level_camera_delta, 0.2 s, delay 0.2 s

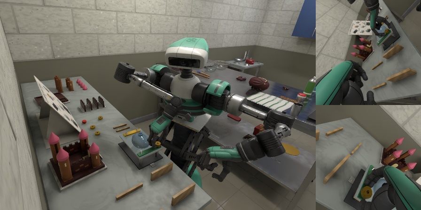R 41 566 713, -1 100 0, -79 -1 -61, 37, tips 14 22 124, 24 73 125, 7 73 125, -10 41 62, -22 40 55. L 197 471 441, -35 91 -23, 80 16 -57, 16, tips 17 -26 107, 17 -69 108, 6 -44 74, -10 -40 66, -21 -39 60. Base. Camera 658, 3 45 89, 100 -7 0

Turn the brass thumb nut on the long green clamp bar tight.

R498500502502402499499t500500500i500499500m500500500r500500504l501499505 L500500500500500500499t500501500i500500500m500500500r500500500l500500499 B500500500
